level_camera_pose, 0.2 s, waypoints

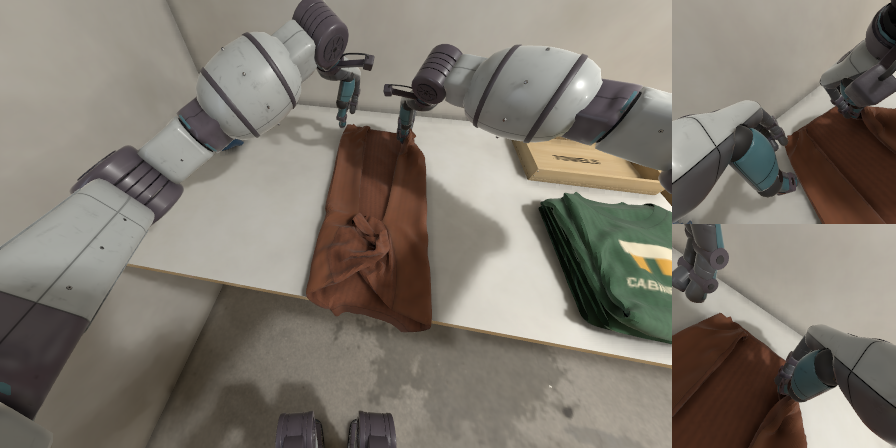R 214 445 659, 0 100 -1, 16 1 99, 0, tips 19 51 153, 30 59 154, 4 65 155. L 31 368 652, 1 100 3, -32 3 -95, 52, tips 21 -22 153, 30 -94 154, 6 -94 154. Base. Head 0 55. Camera 494, 0 82 57, 100 0 0
R553611415500600499516501599000t500500500i500500500m500500500 L508592413501600503468503405052t500500500i500500500m500500500 B500500500 E500500

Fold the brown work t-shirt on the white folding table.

R554609418499600495514505599000t507536483i499479490m503487493
